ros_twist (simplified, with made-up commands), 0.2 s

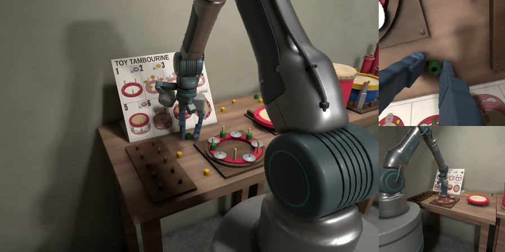R 561 75 17, 2 5 -100, 33 94 5, 27. Camera -230 273 491, 85 -23 -48, -27 -96 -1

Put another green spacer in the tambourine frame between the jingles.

twist: {linear: {x: -0.004, y: -0.005, z: -0.020}, angular: {x: 0.00, y: 0.00, z: 0.00}}
gripper: {position: 0.027}
